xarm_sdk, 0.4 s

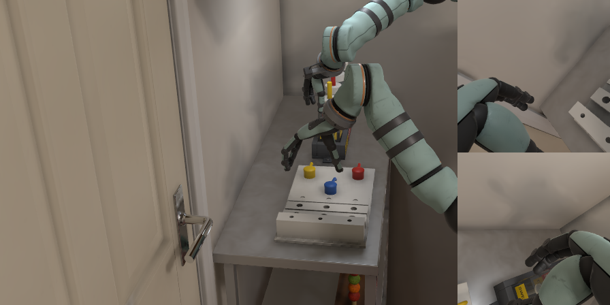R 586 -35 177, 2 -1 -100, 67 -75 2, 42, tips 13 12 105, 20 66 105, 6 67 105. L 490 293 190, 0 1 -100, -100 -9 0, 81, tips 13 10 103, 18 -89 104, 3 -89 105. Base. Camera 121 1466 828, 38 -81 -44, -92 -39 -7
right.set_servo_cartesian([585.7, -35.0, 177.4, 178.9, -0.5, 41.8])
right.set_gripper_position(440)
right.move_thumb(12.8, 12.2, 104.7)
right.move_index(20.2, 66.3, 105.4)
right.move_middle(5.6, 66.7, 105.0)
left.set_servo_cartesian([490.4, 293.2, 190.1, 179.8, 0.3, -85.0])
left.set_gripper_position(850)
left.move_thumb(12.8, 10.3, 103.3)
left.move_index(17.8, -89.0, 104.3)
left.move_middle(3.4, -89.5, 105.3)
base.move(0.0, 0.0, 0.0)

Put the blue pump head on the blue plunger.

right.set_servo_cartesian([572.8, 6.5, 142.9, 178.5, -0.7, 58.4])
right.move_thumb(13.1, 12.5, 104.9)
right.move_index(20.3, 66.7, 105.4)
right.move_middle(5.2, 66.7, 105.0)
left.set_servo_cartesian([490.5, 293.5, 190.0, 179.8, 0.4, -85.0])
